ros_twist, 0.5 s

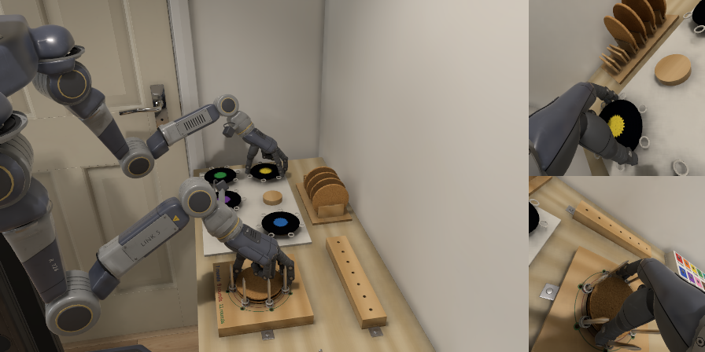R 485 -137 51, 0 0 -100, 97 -22 0, 96, tips 15 -12 123, 24 104 125, 6 106 126, -10 41 65, -21 39 59. L 567 338 33, 0 0 -100, -96 29 0, 94, tips 15 7 124, 24 -101 126, 6 -103 125, -10 -40 62, -21 -39 56. Base. Camera 402 -830 704, 12 86 -50, 99 -15 -3

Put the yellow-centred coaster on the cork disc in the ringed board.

right_twist: {linear: {x: 0.000, y: 0.001, z: 0.017}, angular: {x: 0.00, y: 0.00, z: 0.00}}
right_gripper: {position: 0.096}
right_thumb: {thumb_x: 0.000, thumb_y: 0.000, thumb_z: 0.000}
right_index: {index_x: 0.000, index_y: 0.000, index_z: 0.000}
right_middle: {middle_x: 0.000, middle_y: 0.000, middle_z: 0.000}
right_ring: {ring_x: 0.001, ring_y: -0.002, ring_z: 0.003}
right_little: {little_x: 0.000, little_y: 0.000, little_z: 0.000}
left_twist: {linear: {x: 0.000, y: -0.001, z: 0.019}, angular: {x: 0.00, y: 0.00, z: 0.00}}
left_gripper: {position: 0.079}
left_thumb: {thumb_x: 0.000, thumb_y: 0.000, thumb_z: 0.000}
left_index: {index_x: 0.000, index_y: 0.000, index_z: 0.000}
left_middle: {middle_x: 0.000, middle_y: 0.000, middle_z: 0.000}
left_ring: {ring_x: 0.000, ring_y: -0.002, ring_z: -0.003}
left_little: {little_x: -0.001, little_y: -0.002, little_z: -0.003}
cmd_vel: {linear: {x: 0.000, y: 0.000}, angular: {z: 0.000}}
